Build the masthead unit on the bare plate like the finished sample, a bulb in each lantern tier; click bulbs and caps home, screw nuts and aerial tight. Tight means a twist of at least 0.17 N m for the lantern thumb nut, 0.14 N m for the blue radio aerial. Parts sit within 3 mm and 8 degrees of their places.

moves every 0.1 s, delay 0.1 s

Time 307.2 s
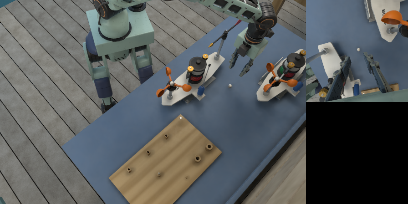C562 R590721404500600501568501427044e510618408

R502537498500500499500
R501528499
R501518500
R500509500
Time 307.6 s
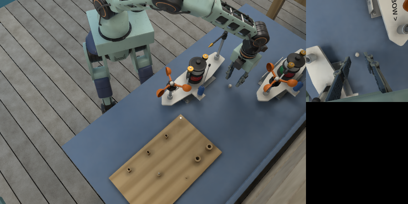C562 R591736403500600502568501427044e513623405

hold
hold
hold
R499505499500500500483
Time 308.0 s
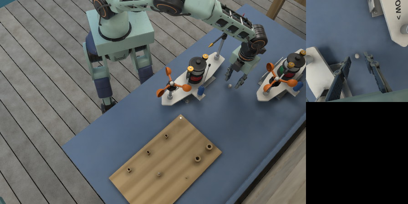C562 R591737403501600501568501427044e513624405

R498511498
R499512499
R500509500
R500508500
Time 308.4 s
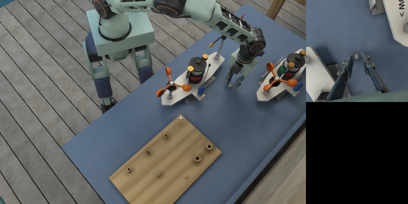C562 R590741403500600501568501427027e514625405

R500506500
R500504500
R500502500
hold
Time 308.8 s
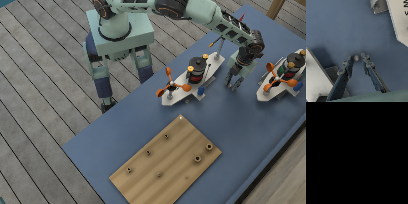C562 R590743403501600501568501427027e515626404

R500500500500501500473
Re499502497
hold
hold
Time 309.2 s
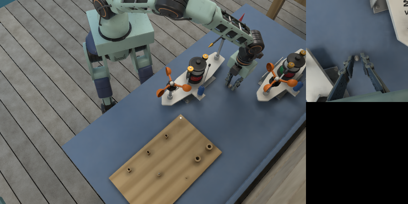C562 R590743403501600501568501426019e515627404

hold
hold
hold
hold
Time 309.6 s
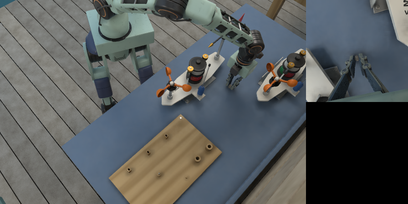C562 R590743403501600501568501426013e515627404

R499491500
R499481500
R499469500
R499460501
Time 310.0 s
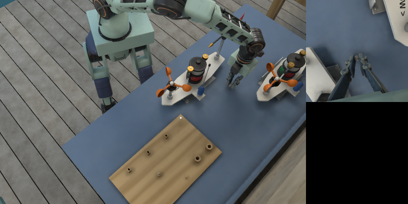C562 R590738403501600501568500426013e512623405

R499452502
R498449503
R498448504
R497447506
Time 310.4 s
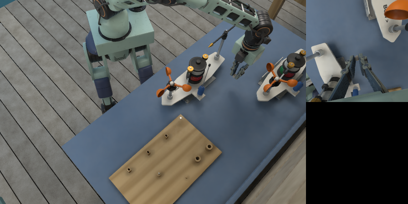C562 R590716404501600501568500426013e506613409

R495449509
R494448511
R491452517
R488456523
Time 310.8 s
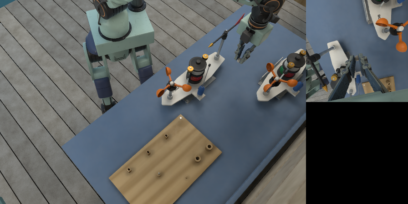C562 R587693408501600502568500426013e499604416

R484467533e483481517
R481479540500500501500e482482518
R481488540e483483519
R483493535e486487517
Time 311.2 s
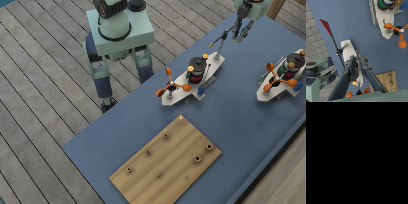C562 R580680423501600501568500427013e491596424

R488497525e490492512
R492500518e494495507
R496501509
R499500502
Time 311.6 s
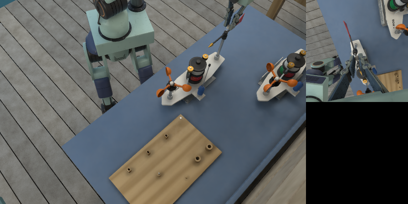C562 R576679434501600501568500427013e488593428

hold
R500500500
R500501500
R502507501
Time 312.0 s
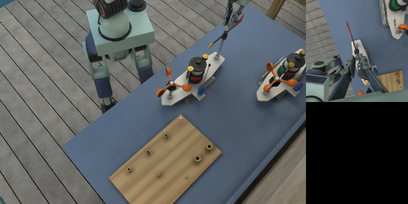C562 R576679434501600502568501426013e488593428

R503512502
R502512502
R500508500
R500505500
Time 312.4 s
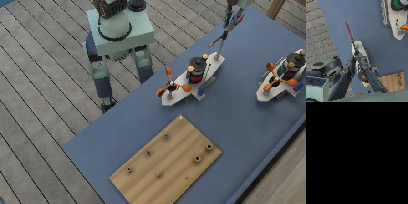C562 R576683434500600502568501426013e490594427

R500505500
R500505500
R500505500
hold
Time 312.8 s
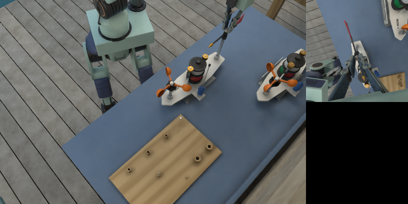C562 R576685434500600502568501426013e490594427

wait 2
R500504500
R500507500
R500510500
R500513500
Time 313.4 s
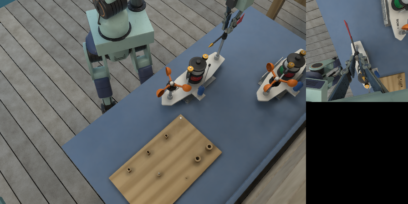C562 R576686434501600501568500426013e490594427

R500515500
R500516499
R499516499501500501500
R499516499
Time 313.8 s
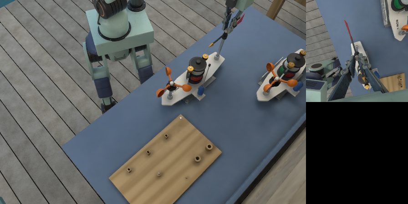C562 R577686435502600501568500427013e491594427

hold
hold
R499511499
R499506499
R500500499
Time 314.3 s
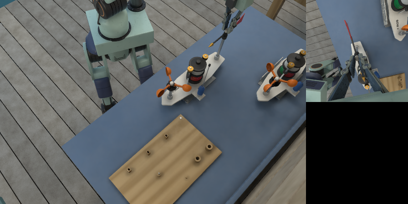C562 R576686435502600502568500427013e490594427

R500496500
R500495500
R499496500
hold
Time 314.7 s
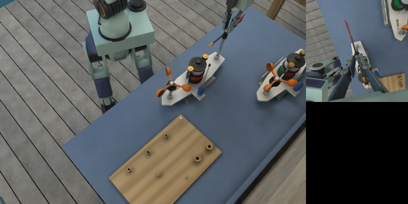C562 R576685434501600502568501427013e490594427

R500500500
hold
R500502500
R500504500
R500504500
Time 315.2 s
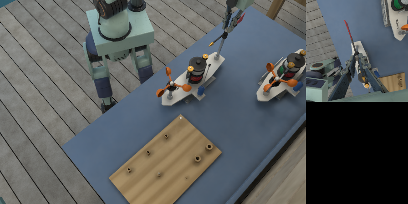C562 R576685434501600502568501427014e490594427

R500503500500500500510
hold
R500500500
hold
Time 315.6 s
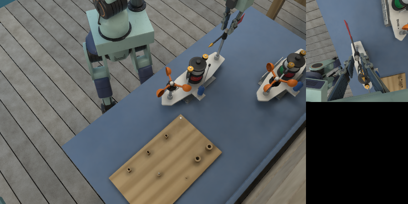C562 R576686434501600502568501427024e490594427

hold
hold
R500496500
R500491500
R500488500
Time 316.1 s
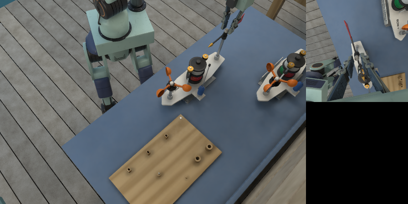C562 R576684434501600502568501427024e490594427

R499485500
R496478500
R494475500
R495483500e494499497
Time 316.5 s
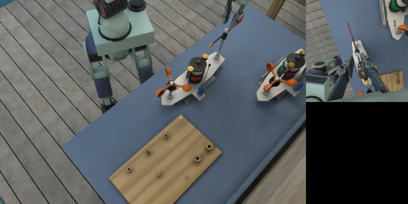C562 R575677434501600502568501427024e488593429

Re500505486
Re502507482
Re503508482
R496498501500500500540e499506485
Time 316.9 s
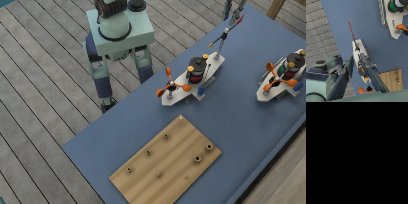C562 R574674434501600502568501427024e487594423

R483490503500500500540e484495499
R468484505500500500540e468484515
R459487507500500500536
R458496507500500501500e460481532
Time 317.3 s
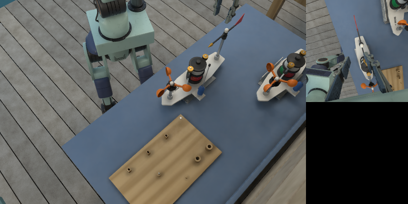C562 R563668436502600502568500427060e474589428

R463502507e467489522
R469503505500500502500e474497503
R477502503e481501491
R483502502e487501491
